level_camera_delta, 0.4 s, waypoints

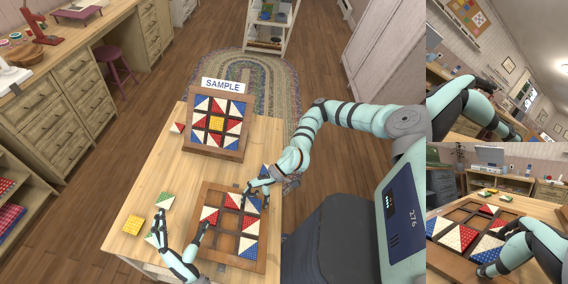R 157 677 291, -13 80 -59, -98 0 22, 40, tips 13 3 105, 13 75 105, 6 36 58. L -49 451 157, 17 -14 98, 95 29 -12, 81, tips 13 10 103, 18 -89 104, 3 -89 105. Base. Camera 705, 2 77 64, 100 -3 0

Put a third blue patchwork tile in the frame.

R513460524501504500503t500499500i499503500m500501504 L499500500
